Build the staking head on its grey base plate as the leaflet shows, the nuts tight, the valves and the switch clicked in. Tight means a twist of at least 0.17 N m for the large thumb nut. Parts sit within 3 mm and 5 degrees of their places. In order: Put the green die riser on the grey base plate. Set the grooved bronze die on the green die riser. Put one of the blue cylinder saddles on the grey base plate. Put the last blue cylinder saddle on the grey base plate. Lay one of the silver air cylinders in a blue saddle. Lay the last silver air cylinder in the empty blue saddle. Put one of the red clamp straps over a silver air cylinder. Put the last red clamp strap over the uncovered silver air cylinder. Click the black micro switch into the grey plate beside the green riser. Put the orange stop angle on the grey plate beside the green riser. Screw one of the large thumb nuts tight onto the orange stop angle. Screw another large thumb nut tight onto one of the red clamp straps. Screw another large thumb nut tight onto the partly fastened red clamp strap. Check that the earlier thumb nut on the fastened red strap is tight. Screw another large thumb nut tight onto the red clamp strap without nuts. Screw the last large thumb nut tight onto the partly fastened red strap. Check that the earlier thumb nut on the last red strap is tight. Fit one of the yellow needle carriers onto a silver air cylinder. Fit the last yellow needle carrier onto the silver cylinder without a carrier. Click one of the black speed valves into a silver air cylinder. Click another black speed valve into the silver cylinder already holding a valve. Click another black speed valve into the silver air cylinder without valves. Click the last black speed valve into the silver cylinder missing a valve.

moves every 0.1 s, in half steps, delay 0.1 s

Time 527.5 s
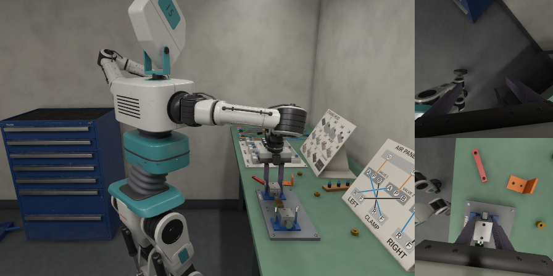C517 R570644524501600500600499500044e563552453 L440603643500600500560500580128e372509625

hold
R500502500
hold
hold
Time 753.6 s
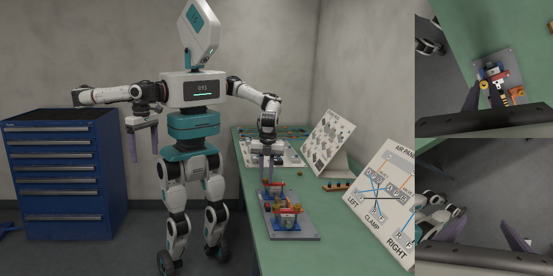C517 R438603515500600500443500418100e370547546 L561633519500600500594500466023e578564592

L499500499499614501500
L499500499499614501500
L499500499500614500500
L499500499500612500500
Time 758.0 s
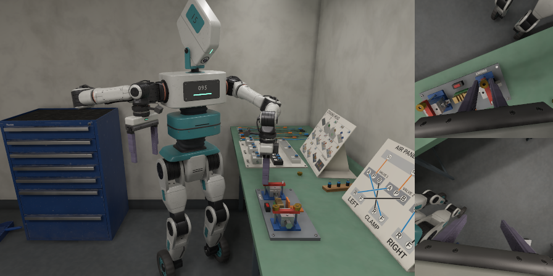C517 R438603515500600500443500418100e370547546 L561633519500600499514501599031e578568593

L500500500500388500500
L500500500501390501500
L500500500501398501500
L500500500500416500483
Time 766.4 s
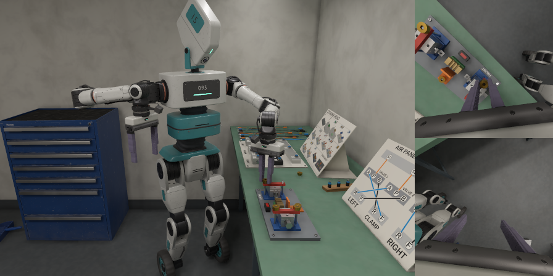C517 R438603515500600500443500418100e370547546 L561633519500600500426500567023e576570592

L501500499499610499500
L501500499500612500500
L500500497500612500500
L500500497500612500500
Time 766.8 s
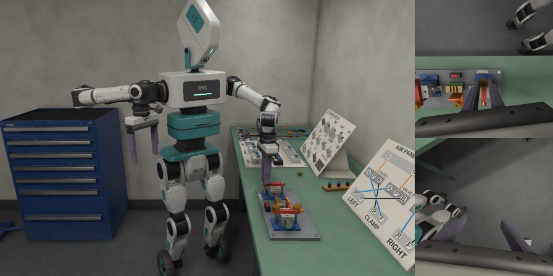C517 R438603515500600500443500418100e370547546 L561633519500600500498500600023e577567592

L500500497499612501500e503500503
L501500499499614501500
L501500499497614500500
L500500497497612500500
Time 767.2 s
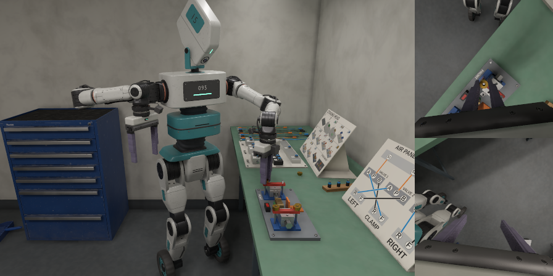C517 R438603515500600500443500418100e370547546 L561633519500600500574500567023e578566592

L499500499500612500500
L499500499500614500500
L499500499500614500500
L500500500499612501500
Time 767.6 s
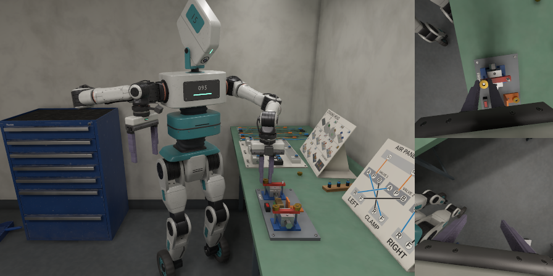C517 R438603515500600500443500418100e370547546 L561633519500600500599500488023e578564592

L500500500499612501500
L500500500500614500500
L500500500500614500500
L500500500500612500500
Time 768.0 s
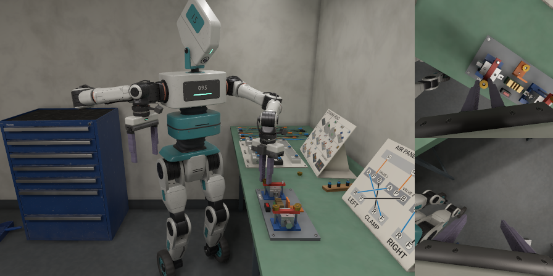C517 R438603515500600500443500418100e370547546 L561633519500600500555500417023e579563592

L501500499500612500500
L501500499500614500500
L501502499500614500500
L501502499500612500500
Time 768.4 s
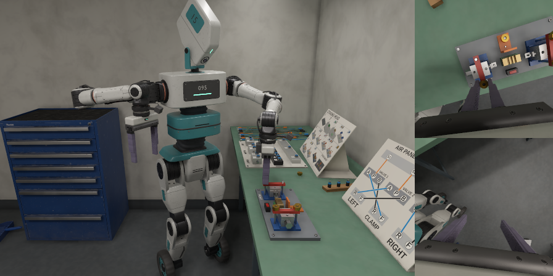C517 R438603515500600500443500418100e370547546 L561633519499600500473500404023e579561592

L501502499500612500500
L501502499499612499500
L501502499499606499500
L501502499500596500500
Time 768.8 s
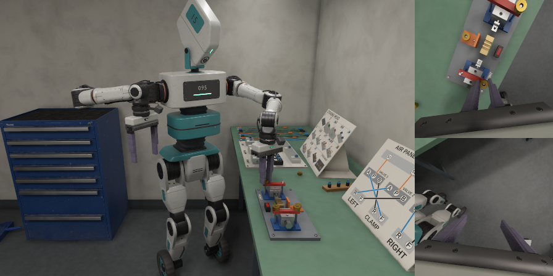C517 R438603515500600500443500418100e370547546 L561633519500600501410500457023e579560591

L501502499500568500500
L501500499500532500500
hold
hold
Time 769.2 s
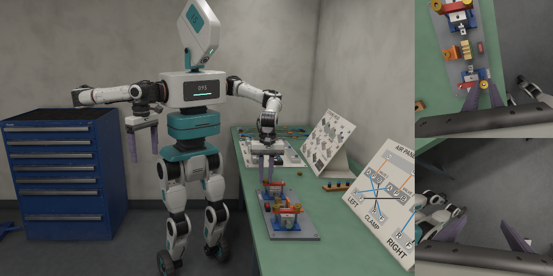C517 R438603515500600500443500418100e370547546 L561633519500600501400500506023e579560591

L501500499500498500510
L501500499500498500508
hold
hold
L499502501500494500500
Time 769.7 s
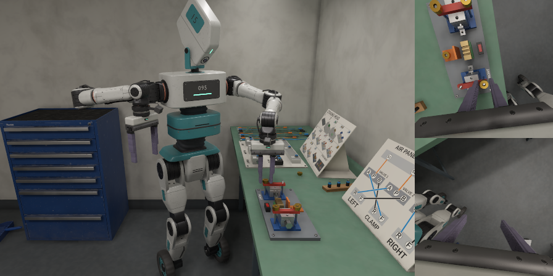C517 R438603515500600500443500418100e370547546 L561633519500600501400500507033e579560591

L497502500500466500500
L500500500500434500500
L500500500500412500500
L500500500500400500500
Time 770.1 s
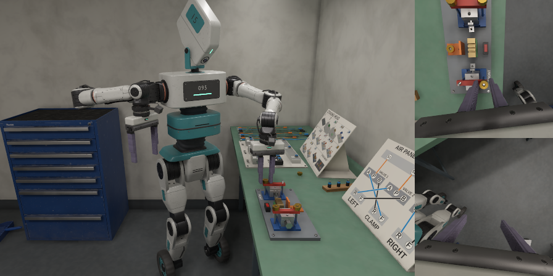C517 R438603515500600500443500418100e370547546 L561633519500600501401500489031e578560591

L500500500500396500500e499512501
L500500500500394500500
L500500500500394500500
L500500500500394500500
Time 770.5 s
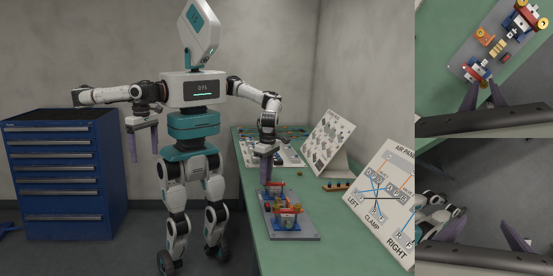C517 R438603515500600500443500418100e370547546 L561633519500600500444500417031e578562592

L500500500500394500500
L500500500500394500500
L500500500500394500500
L500500500500396500500
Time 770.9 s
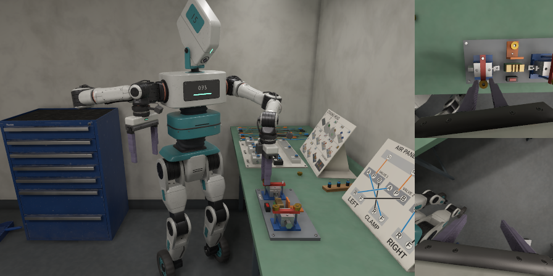C517 R438603515500600500443500418100e370547546 L561633519500600500521500402031e578563592

L500500500500406500500
L500500500500420500483
L500500500500452500500
hold
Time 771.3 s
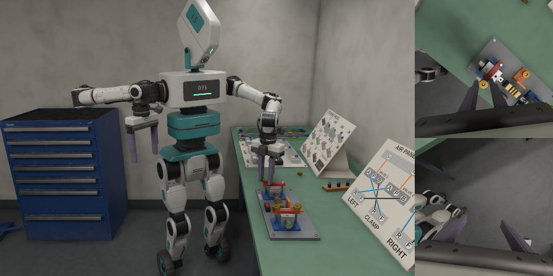C517 R438603515500600500443500418100e370547546 L561633519499600500580500439031e578563592

hold
hold
hold
L500500500500506500500
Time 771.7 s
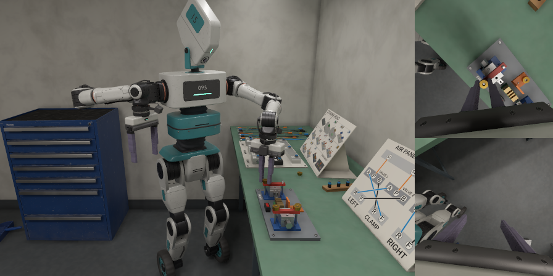C517 R438603515500600500443500418100e370547546 L560633519499600500584501445023e578564592

L500500500500534500500
L500500500500566500500
L500502500500588500500
L501502499500600500500
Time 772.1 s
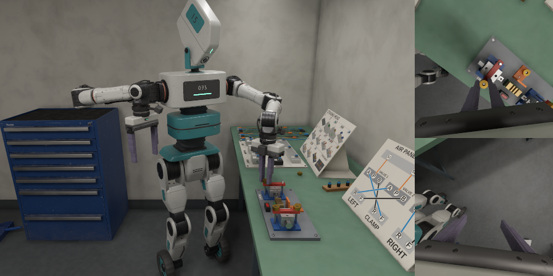C517 R438603515500600500443500418100e370547546 L560633519499600500567501425023e578563592

L501502499500604500500
L501502499500606500500
L501502499500606500500
L501502499500606500500
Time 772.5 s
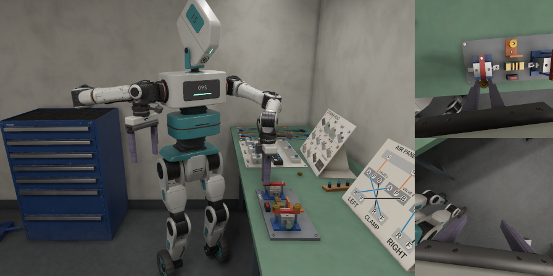C517 R438603516500600500443500418100e370547546 L560633519500600501495501400023e578562592

L501502499500606500500
L501502499499606501500
L501502499499606501500
L501502499500604500500
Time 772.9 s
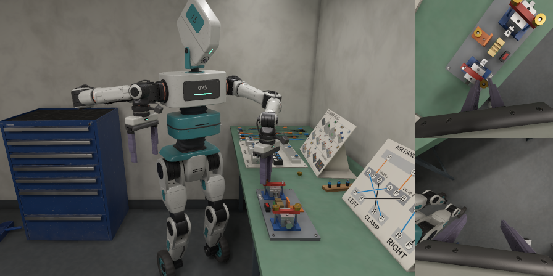C517 R438603515500600500443500418100e370547546 L561633519500600501424500434023e579561592

L500502497500594500500
L500502497500578500500
L500502497499546499500
L500500497499516499500
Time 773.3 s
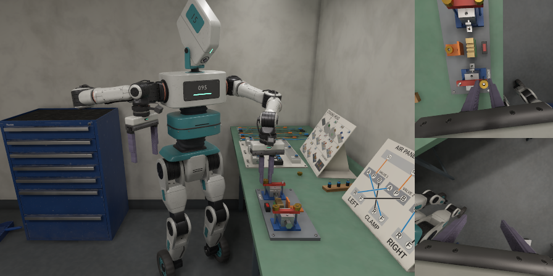C517 R438603516500600500443500418100e370547546 L561634519500600501400500499023e578560591

hold
L500500497500500500500
hold
hold
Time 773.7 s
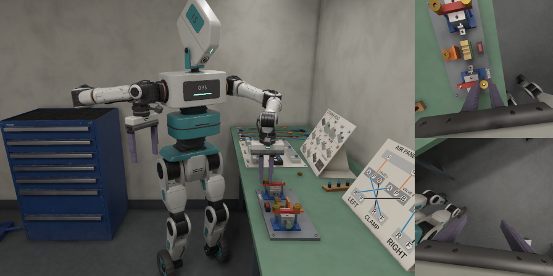C517 R438603516500600500443500418100e370547546 L561634519500600501400500506023e579560591

L500500497500498500510
L500500497500498500509
hold
hold
hold
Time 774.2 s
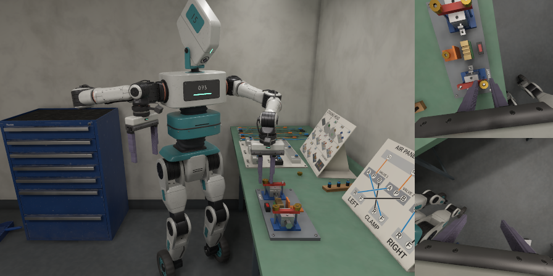C517 R438603515500600500443500418100e370547546 L561633519500600501400500506033e578560591

hold
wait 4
L501502501
hold
hold
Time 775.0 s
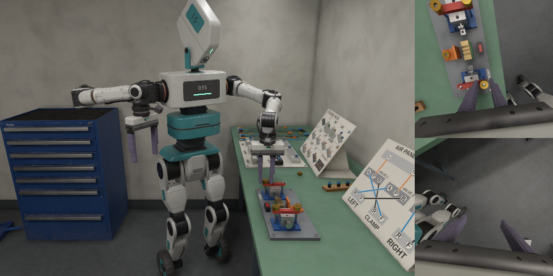C517 R438603515500600500443500418100e370547546 L561634519500600501400500506032e578560591

hold
L500478500
L504458504500496500500
L521454522499468499500
L537464542500436500510
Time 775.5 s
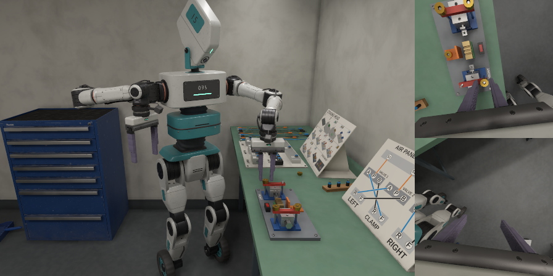C517 R438603515500600500443500418100e370547546 L561629519500600501400500504032e579558592

L552486555499416501500e562506554
L556504560500406500500
L556514563501404501500
L557516561501404501500
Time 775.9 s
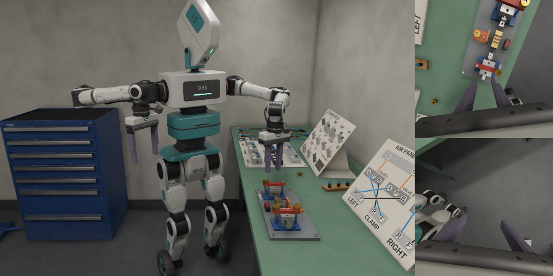C517 R438603515500600500443500418100e370547546 L571625530501600500414500448042e592558603

L559518563500404500500
L557518561500404500500
L557518561501404501500
L556518563501404501500
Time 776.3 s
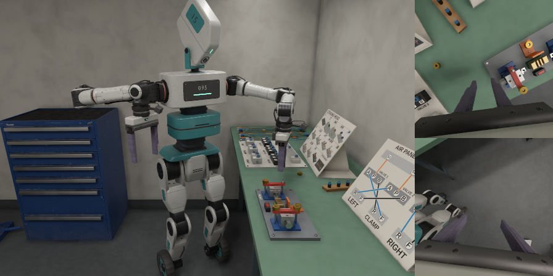C517 R438603515500600500443500418100e370547546 L584629544500600499471500404042e602560617

L557516561500404500500
L557516561500404500500
L557516561503404500500
L556518563503404500500
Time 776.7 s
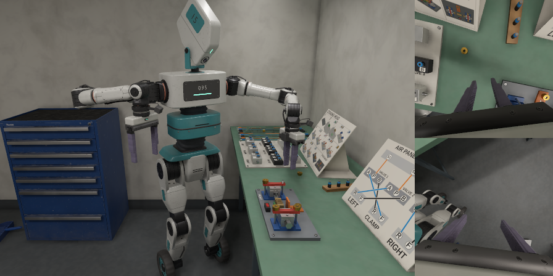C517 R438603515500600500443500418100e370547546 L597633558500600499543499410042e608562633

L556518560500404500500
L555518558500406500500
L549520553500418500500
L541522544500432500500
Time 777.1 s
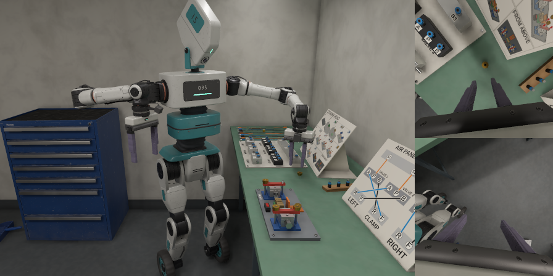C517 R438603515500600500443500418100e370547546 L609637571500600500592500461042e611563646

L527522529500454500500
L515520516500474500500
L507512507
L500504503501498499500
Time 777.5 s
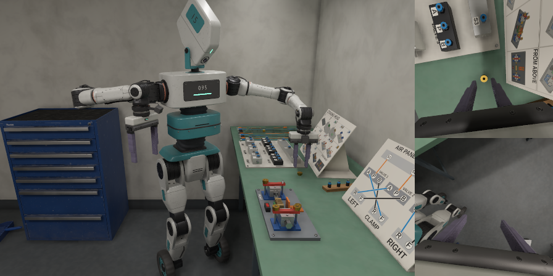C517 R438603515500600500443500418100e370547546 L616641578500600499600500498042e611563653

hold
L500500500
hold
hold
hold
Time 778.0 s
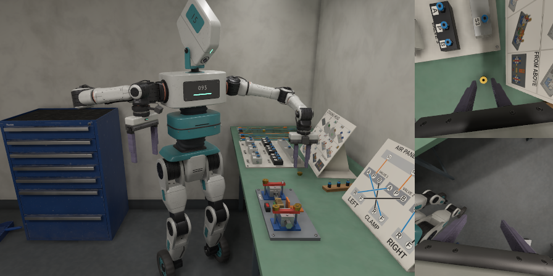C517 R438603515500600500443500418100e370547546 L616642579500600500600500499042e611563653

hold
L499512499
L497526497
L497536497
L499540499
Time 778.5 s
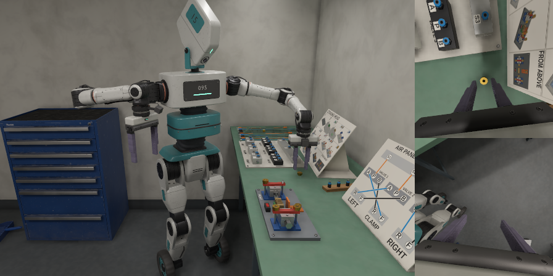C517 R438603515500600500443500418100e370547546 L615646578500600500600500499042e611564652

L500534500
L500522500
L500510500
hold
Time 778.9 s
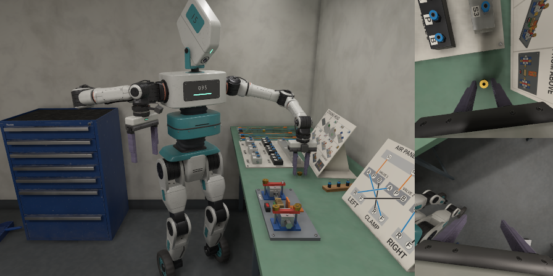C517 R438603515500600500443500418100e370547546 L615652578500600500600500499042e610567651

hold
L500500500500500500470
hold
hold
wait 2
